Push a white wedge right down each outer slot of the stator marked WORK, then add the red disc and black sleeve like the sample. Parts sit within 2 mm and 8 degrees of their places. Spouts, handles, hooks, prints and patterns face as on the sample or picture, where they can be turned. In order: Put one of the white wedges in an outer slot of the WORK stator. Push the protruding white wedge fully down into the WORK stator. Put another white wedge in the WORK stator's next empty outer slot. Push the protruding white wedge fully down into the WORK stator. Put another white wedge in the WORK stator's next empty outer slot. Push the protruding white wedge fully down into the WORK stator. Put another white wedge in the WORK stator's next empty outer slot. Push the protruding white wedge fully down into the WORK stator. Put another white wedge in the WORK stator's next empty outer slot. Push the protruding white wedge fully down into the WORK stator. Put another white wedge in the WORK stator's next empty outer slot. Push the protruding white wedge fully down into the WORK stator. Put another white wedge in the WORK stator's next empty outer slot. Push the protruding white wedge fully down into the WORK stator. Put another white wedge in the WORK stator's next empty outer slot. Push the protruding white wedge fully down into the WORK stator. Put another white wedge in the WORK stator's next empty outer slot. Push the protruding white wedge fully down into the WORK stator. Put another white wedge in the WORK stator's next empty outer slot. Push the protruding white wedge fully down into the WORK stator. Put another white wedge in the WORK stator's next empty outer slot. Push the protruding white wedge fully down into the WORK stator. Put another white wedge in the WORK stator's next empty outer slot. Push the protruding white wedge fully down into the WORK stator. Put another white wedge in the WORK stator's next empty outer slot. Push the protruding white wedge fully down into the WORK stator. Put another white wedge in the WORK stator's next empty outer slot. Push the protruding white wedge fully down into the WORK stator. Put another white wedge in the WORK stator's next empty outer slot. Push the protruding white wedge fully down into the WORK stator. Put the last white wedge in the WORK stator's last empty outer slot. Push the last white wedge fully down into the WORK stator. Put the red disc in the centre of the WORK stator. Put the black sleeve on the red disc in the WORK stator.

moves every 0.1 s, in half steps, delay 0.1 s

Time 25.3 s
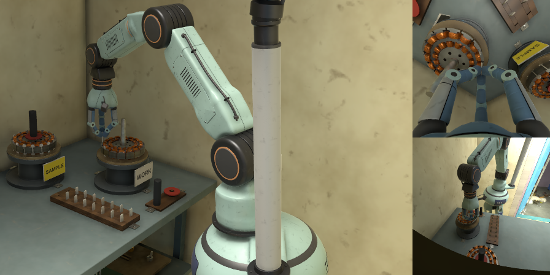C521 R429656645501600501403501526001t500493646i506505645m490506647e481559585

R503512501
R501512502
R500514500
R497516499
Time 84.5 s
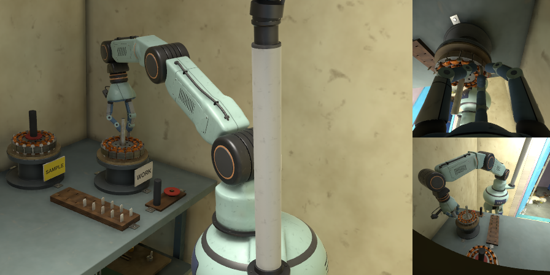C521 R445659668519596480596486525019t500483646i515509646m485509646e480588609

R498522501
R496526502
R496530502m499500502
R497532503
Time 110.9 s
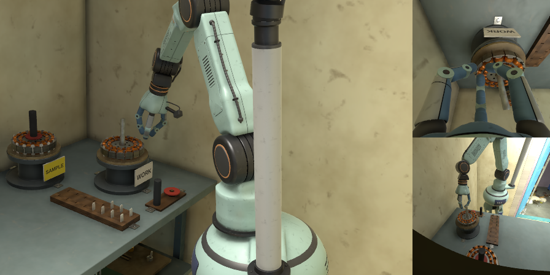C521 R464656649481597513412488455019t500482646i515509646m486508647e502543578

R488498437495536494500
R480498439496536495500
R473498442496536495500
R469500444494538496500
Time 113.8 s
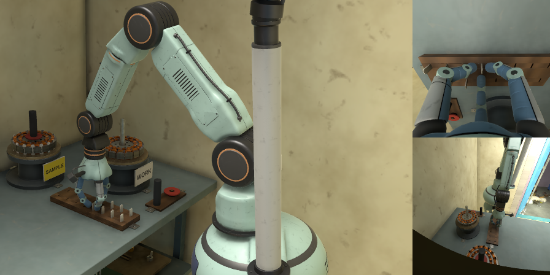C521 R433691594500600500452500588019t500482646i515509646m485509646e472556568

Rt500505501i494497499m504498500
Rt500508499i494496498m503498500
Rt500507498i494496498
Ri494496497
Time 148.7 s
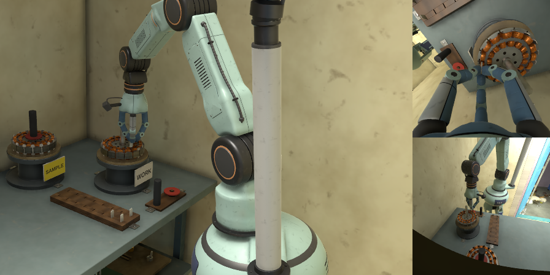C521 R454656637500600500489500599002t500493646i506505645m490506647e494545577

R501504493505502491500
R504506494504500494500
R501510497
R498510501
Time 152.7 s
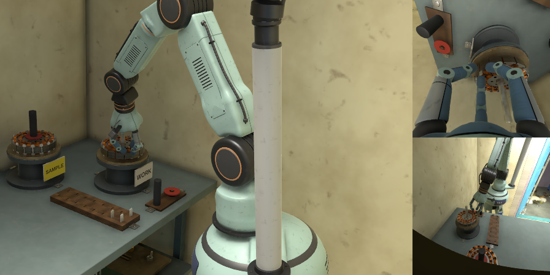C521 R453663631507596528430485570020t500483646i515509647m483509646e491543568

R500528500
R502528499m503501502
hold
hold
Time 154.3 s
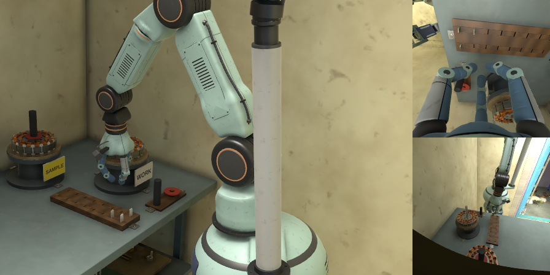C521 R449673596504600508445495583019t500483646i515509647m485509646e490541560

R494570445487510506500
R499570474489508505500
R500558491
R501540497
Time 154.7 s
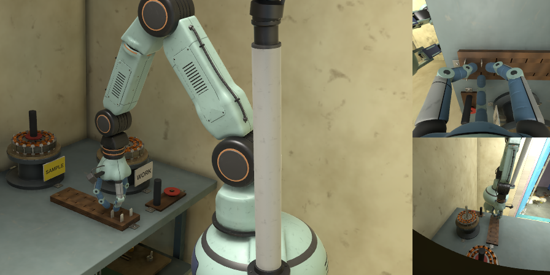C521 R448688586501600500451500587019t500483646i515509647m485509646e481547562

R499518498
R500506500
hold
hold
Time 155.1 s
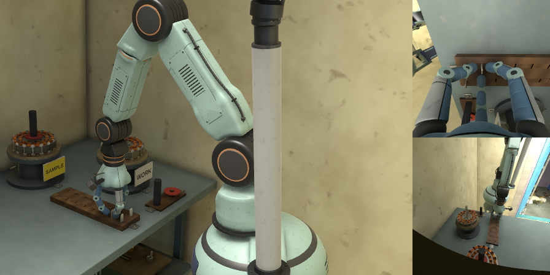C521 R448691585501600500451500587019t500483646i515509647m485509646e477550564

Rt500505501i496497500m504497500
Ri494496498
Rt500506500i494496498
Rt500508498i493496497m503498500
Ri493496497
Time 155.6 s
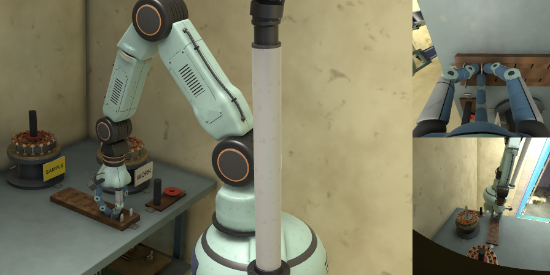C521 R448691585500600500451500587010t500487647i511506646m488507647e477550564

Ri494497498
Rt500504499i494496498
Rt500506499
Rt500507498i494494497
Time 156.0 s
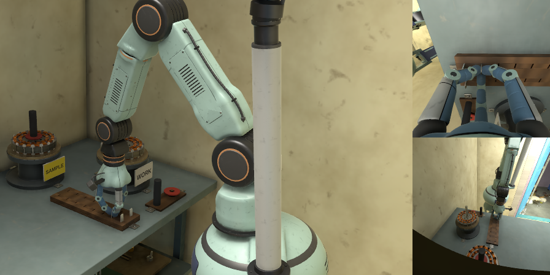C521 R448691585500600500451500587003t500492646i507505645m490506647e477550564

Rt500508497i493493495
R500500500t500508496i493492495
Rt500507495i494491494
R500498500
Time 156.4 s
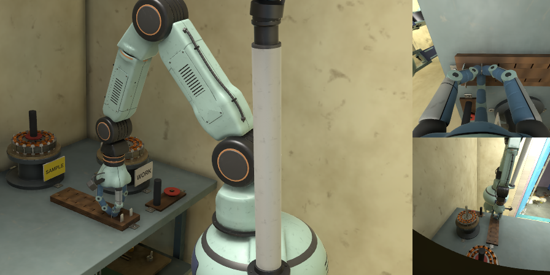C521 R448691585501600500451500587002t500493647i506505646m490506647e478550564

R500482500
R500462500500504500500
R500440504500514500500
R501424511500526500500
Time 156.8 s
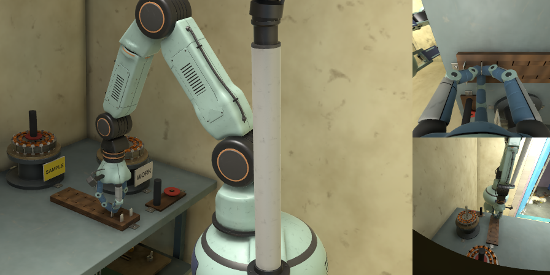C521 R448687585500600500452500588001t500493646i506505645m490506647e480547563

R501422530500532500500
R499428551500532500500
R500440571500534500500
R500450581500534500500
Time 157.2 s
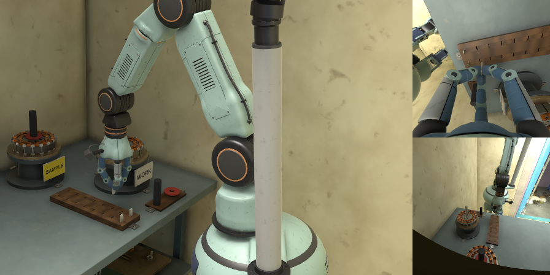C521 R449671592500600500472500596001t500493646i506505645m490506647e491540559

R499456584500534500500
R499458584500534500500
R500464586500534500500
R500470590502534499500
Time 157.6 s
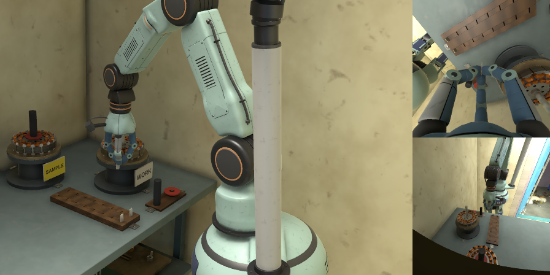C521 R449659612499600500501500600001t500493646i506505645m490506647e494541566

R500480590502532499500
R500492581500528500500
R500498562500522500500
R501502541502514499500
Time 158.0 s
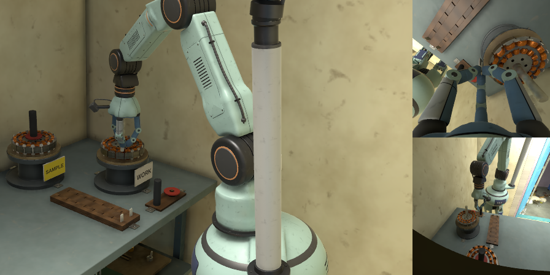C521 R449656629500600499522501597001t500493646i506505645m490506647e493544573

R500502520502508499500
hold
hold
hold
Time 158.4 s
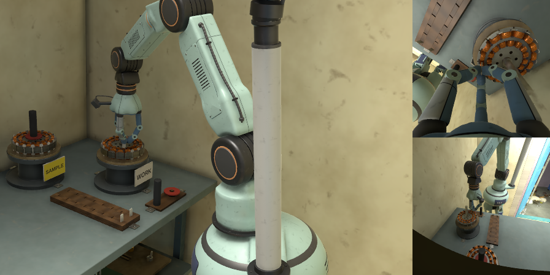C521 R449656635500600500530500596001t500493646i506505645m490506647e492546576

R500500496501498497500
R501502493501498493500
R500504491501500493500
R500508491500500496500
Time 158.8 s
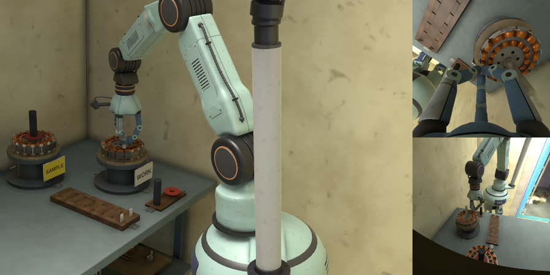C521 R449656633504600500529498596001t500493646i506505645m490506647e491546576

R501510497
R499510503
R499510503
R500512500
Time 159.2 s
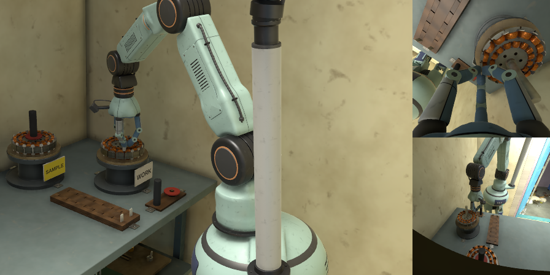C521 R449658633504600500529498596001t500493646i506505645m490506647e490547576

R500514500
R500516500
R500518500
R500518500
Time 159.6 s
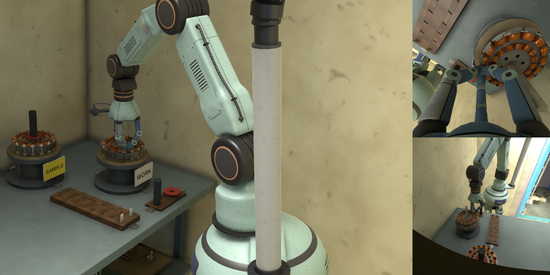C521 R449661633504600500529498596001t500493646i506505644m490506647e489548577

R500510500
R500504500t500500501i495495498
Rt500501501i496494498
hold
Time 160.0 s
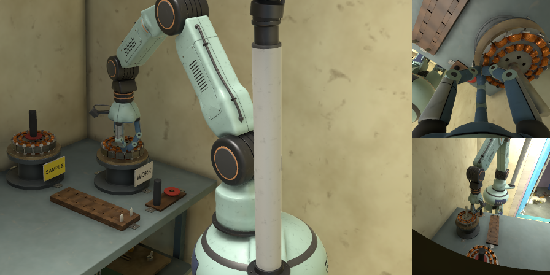C521 R449662633504600500529498596002t500493646i506505645m490506647e489548577

Rt500503499i496492497
Rt500504498i496491497
Ri496494498
R500502500499498498500t500501499i499498499
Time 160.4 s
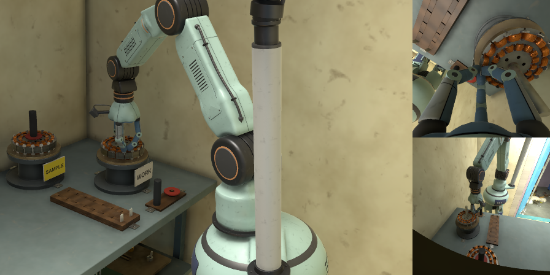C521 R449662633504600500529498596002t500492647i506504645m490506647e489548577

R499500498501494497500t500499500i501501500m499501500
R499492498504482494500t500497500i503502500m497502500
R498482496507472490500t500495500i505503500m495503500
R495476494507466490500t500490499i509504500
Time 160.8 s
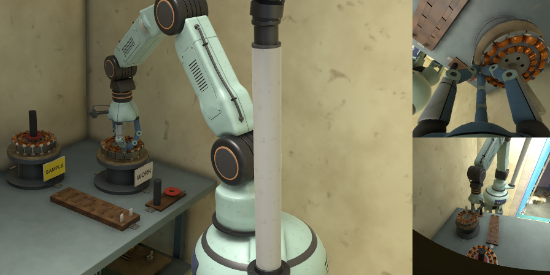C521 R449660633508600504517495598007t500489647i508506645m488507647e489548576

R492478493507464490500t500493500i508504501
R491484491508464490500t500496500i505501502
R488488488508464490500
R487494486508464490500
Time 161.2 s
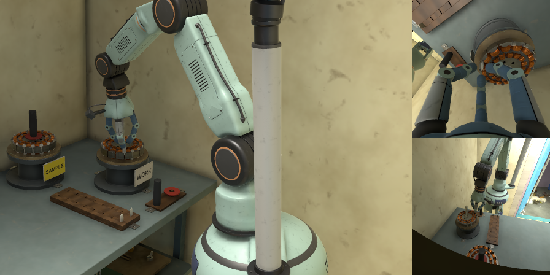C521 R448656631513598511492490599019t500482647i515509646m485508647e488546572

R490500487506464489500
R494502492507468490500
R496504495506476493500
R498508496503486497500
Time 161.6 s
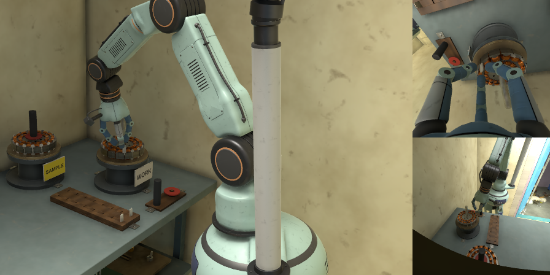C521 R446656629517596521465486593019t500482647i515508647m485509647e487546569

R500512500
R501514502
R500516500
R502520499
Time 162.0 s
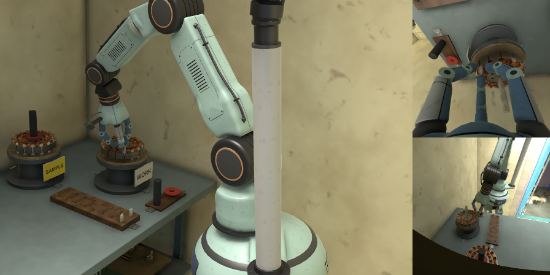C521 R445658629517596522463486592019t500482647i515508647m485508646e486546569

R502524499499500498500
R500528500
R500528500
R500528500m499499502
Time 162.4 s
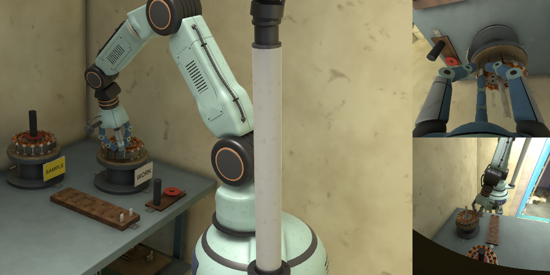C521 R445661629518596522463486592019t500482647i515508647m485509645e485547570

R502528499
R502526499
R500528500i500501500
R500528500m500499503
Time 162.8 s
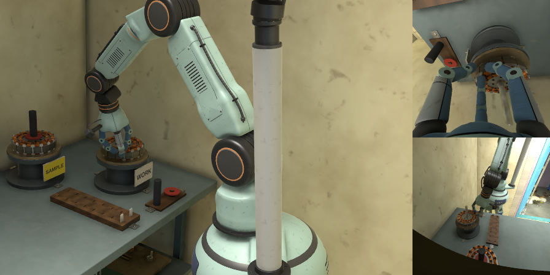C521 R445663629518596523462485591019t500482647i514508646m484509645e483548571

R502528499
hold
Ri501501500
R500524500
R502504499493498503500m501499504
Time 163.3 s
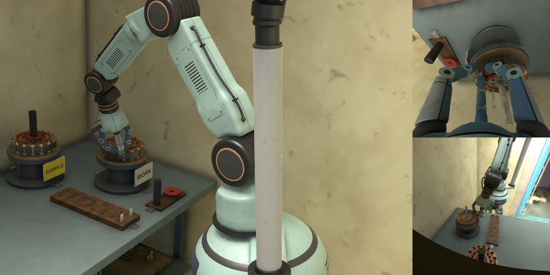C521 R446663629518595524463484591020t500482647i515508646m484509645e483548570

R503484497489498505500
R504470489490498507500m501498502
R510466478494498505500m501499499
R521488451494496505500m500500498
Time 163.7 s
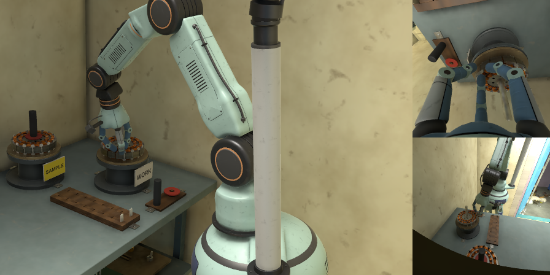C521 R446660628515597520461488591020t500482647i515509646m485509649e486546569

R529514429490494507500
R535536418488494508500
R535548418488494508500
R535556418488494508500m500500499
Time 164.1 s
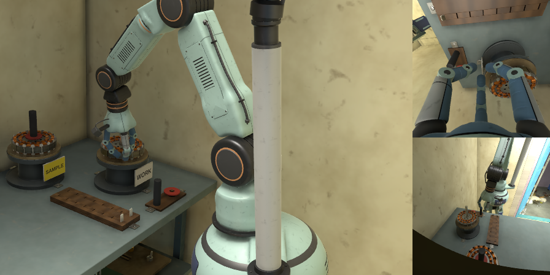C521 R451662614510599514458491590019t500482647i515509646m485508647e492541563

R534560420488494508500
R531564424487494506500
R530568431487494506500
R521570455490494507500
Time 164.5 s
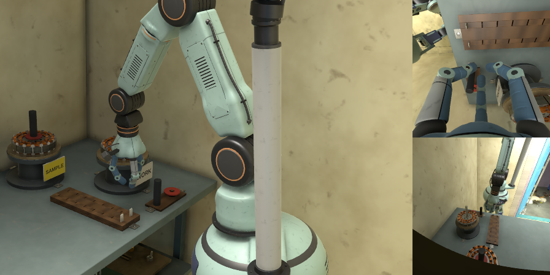C521 R458675596504600506454496589019t500482647i515509646m485508646e492540561

R511570477492494506500
R504554494
R500536500
R500518500
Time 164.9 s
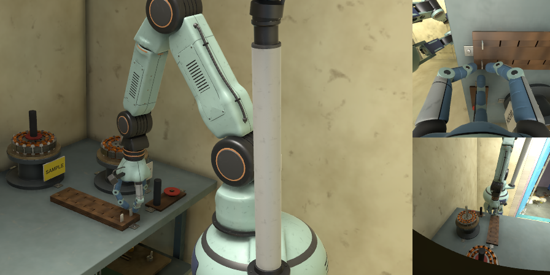C521 R461689590500600501451500587019t500482647i515509646m485508646e484546566

hold
hold
Rt500506500i496497500m504498500
Ri495497499
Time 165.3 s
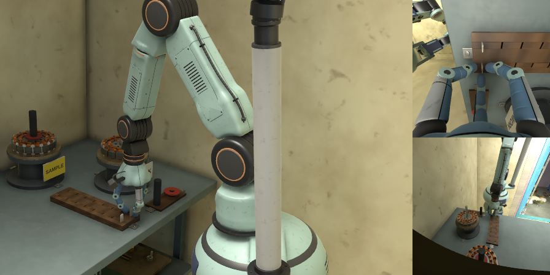C521 R461691590500600500451500587019t500482647i515509646m485508646e483548568

Rt500507499i495497499m504498500
Rt500508498i494496498
Rt500506499i494496498
Ri494497498
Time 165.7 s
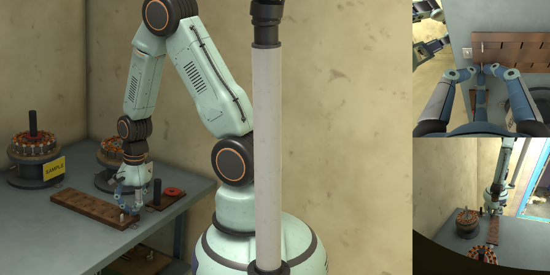C521 R461691590500600500451500587006t500491646i509505645m489506646e483548568

Rt500503499i494497498
Rt500504498i494496497
Rt500505497i494495497
Rt500506497i494494496
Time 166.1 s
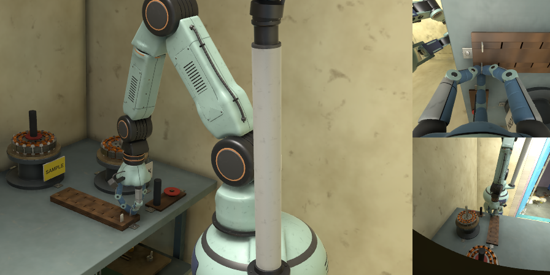C521 R461691590500600500451500587003t500493646i507505645m489506646e483548568

Ri494493495
Ri493492495
R500498500
R500482500500502500500
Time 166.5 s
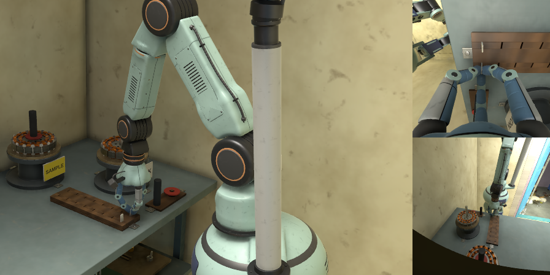C521 R461691590500600500451500587002t500493646i507505645m489506646e483548568

R500462500500506500500
R498446501500518500500
R498436505500530500500
R493436514500536500500
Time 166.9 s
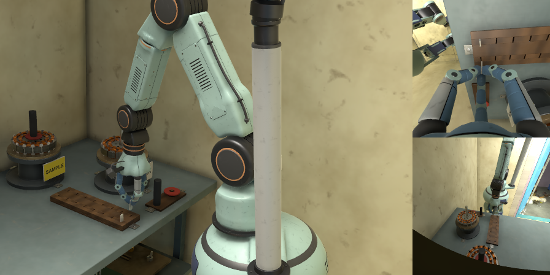C521 R461682590500600501460499591002t500493646i507505645m489506646e488543564

R489442525499536498500
R486452535497536499500
R480458547500536500500
R478464552500534500500
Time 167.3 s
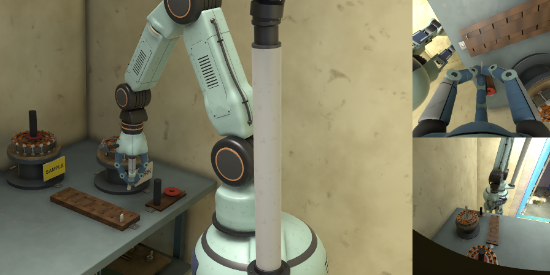C521 R459670596500600500486500599002t500493646i507505645m489506646e496538560

R477466555500536500500
R477470555500536500500
R477472555500536500500
R477472555500536500500
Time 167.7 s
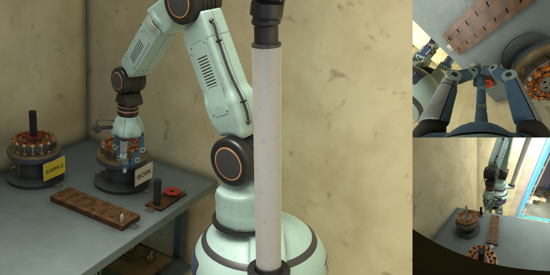C521 R454662608500600500514500599002t500493646i507505645m489506646e496539562

R478474557502536499500
R476478557502536499500
R475482560500536500500
R475488560500536500500
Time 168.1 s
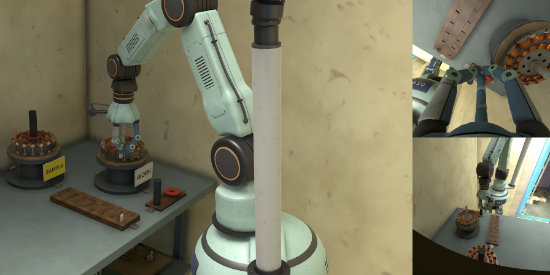C521 R449657620500600500540500592002t500493646i507505645m489506646e494542567

R475494560500534500500
R479498549501528502500
R485500538503522501500
R491500519502512499500
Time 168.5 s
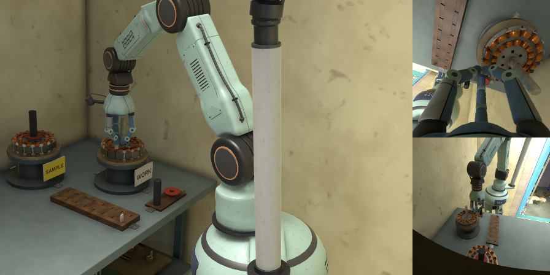C521 R444656632500600499561501579002t500493646i507505645m489506646e490547575

R498502505500504500500
hold
R500500500
hold
R498500496498500492500
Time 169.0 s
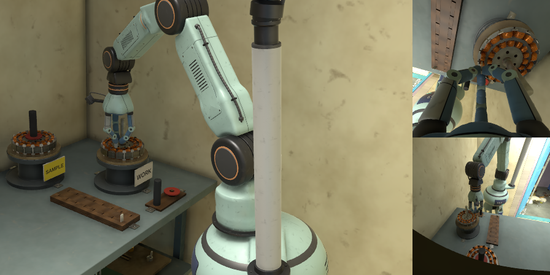C521 R443656634500600500564500577002t500493646i507505645m489506646e489548577

R497500493497500484500
R496504491497500484500
R497508493499498489500
R499510498
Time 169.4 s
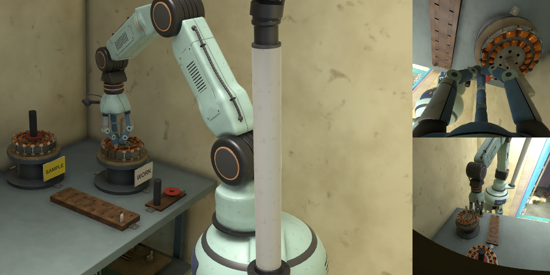C521 R443656633509600498564496577002t500493646i507505645m489506646e486550577

R501510502499500498500
R501512502
R500512500
R500514500
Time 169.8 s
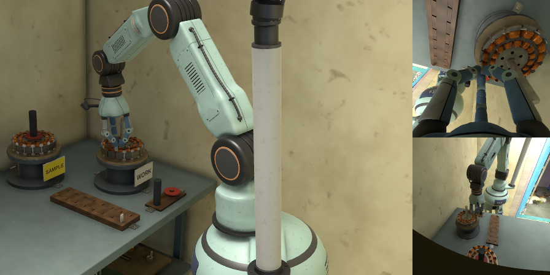C521 R443658633511599498563495578002t500493646i507505645m489506646e485552578

R500516500
R500518500
R500520500
R500512500t500501500i494494497
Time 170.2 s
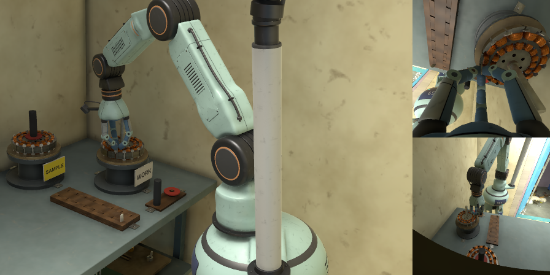C521 R443661633511599498563495578002t500493646i506505645m489506646e484552579

R500504500i494493496
Ri495492496
Rt500503499i494490495
Rt500504498i495489494
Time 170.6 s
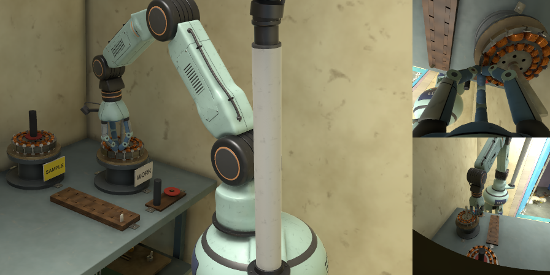C521 R443661633511599498563495578002t500492647i506504645m489506646e484553579

Rt500505497
Rt500501499i497497498
R499502498500498500500t500501500i499499500
R499498498499494498500t500499500i501501500m499501500
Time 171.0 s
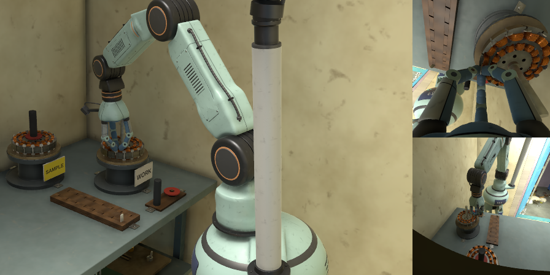C521 R443661633511599498563495578003t500492646i506504644m489506646e484553579

R497490499500482496500t500497500i503501500m497502500
R497484499501470493500t500495500i504502500m495503500
R494478496503464492500t500491500i508503501
R491478495503464492500t500493500i508504501m498501500
